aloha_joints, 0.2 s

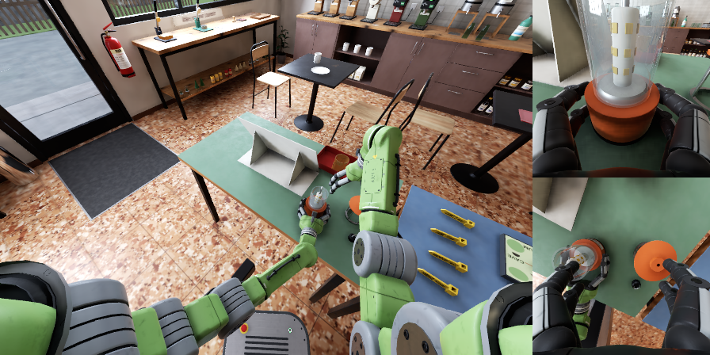R joints 13 0 82 30 129 137 -150, 558 -302 184, 8 0 -100, -7 -100 -1, 118, tips 19 -67 147, 18 67 147, -18 67 147, -18 -67 147. L joints -52 7 22 43 74 38 5, 570 -201 31, 93 -30 -21, -31 -95 0, 83, tips 18 51 147, 18 -49 147, -18 -49 147, -18 51 147. Torso joints 745. Base. Camera 110 1 768, 65 3 -76, 4 -100 0
[-0.900, 0.117, 0.388, 0.748, 1.297, 0.667, 0.090, 0.66, 0.018, 0.051, 0.147, 0.018, -0.049, 0.147, -0.018, -0.049, 0.147, -0.018, 0.051, 0.147, 0.224, -0.004, 1.430, 0.532, 2.253, 2.399, -2.622, 0.94, 0.019, -0.067, 0.147, 0.018, 0.067, 0.147, -0.018, 0.067, 0.147, -0.018, -0.067, 0.147, 0.745, 0.000, 0.000, 0.000]

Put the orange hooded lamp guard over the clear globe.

[-0.900, 0.121, 0.382, 0.747, 1.288, 0.669, 0.098, 0.54, 0.019, 0.028, 0.145, 0.017, -0.007, 0.139, -0.019, -0.007, 0.139, -0.019, 0.006, 0.140, 0.318, 0.070, 1.316, 0.491, 2.285, 2.338, -2.633, 0.94, 0.019, -0.067, 0.147, 0.018, 0.067, 0.147, -0.018, 0.067, 0.147, -0.018, -0.067, 0.147, 0.745, 0.000, 0.000, 0.000]
